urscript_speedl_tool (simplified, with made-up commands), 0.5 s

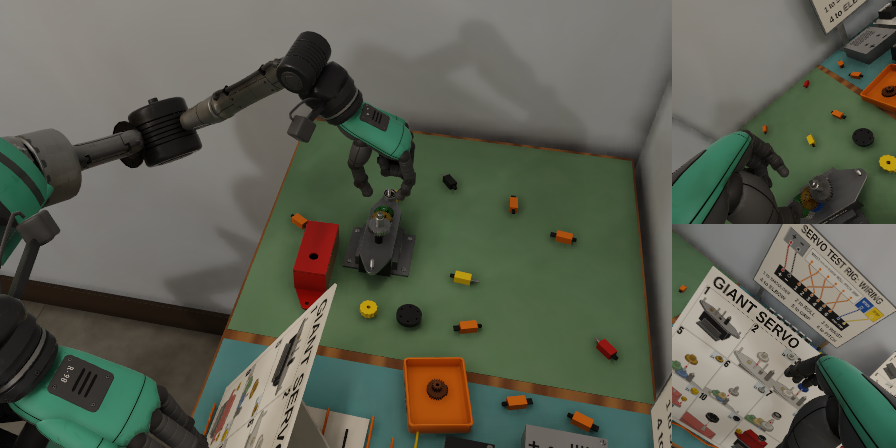R -179 592 300, 0 100 0, 98 0 -22, 96, tips 15 -12 123, 21 106 124, 4 106 125, -13 107 122, -28 104 102. L 61 718 751, 4 100 -1, -98 5 21, 18, tips 15 -23 124, 16 -69 125, 6 -44 70, -9 -40 62, -22 -40 57. Base. Camera 1645, -1 72 69, 100 1 0

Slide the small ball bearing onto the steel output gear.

right: speedl(in_tool([0.000, 0.000, 0.000, 0.00, 0.00, 0.00]), a=5)
right: rq_move(0)
right: set_thumb([0.000, 0.000, 0.000])
right: set_index([0.000, 0.000, 0.000])
right: set_middle([0.000, 0.000, 0.000])
right: set_ring([0.000, 0.000, 0.000])
right: set_little([0.000, 0.000, 0.000])
left: speedl(in_tool([-0.124, 0.004, 0.083, 0.00, 0.00, 0.00]), a=5)
left: rq_move(206)
left: set_thumb([0.000, 0.000, 0.000])
left: set_index([-0.002, -0.002, 0.000])
left: set_middle([0.001, 0.000, 0.007])
left: set_ring([0.000, 0.000, 0.006])
left: set_little([0.000, 0.000, 0.000])
set_base([0.000, 0.000, 0.000])
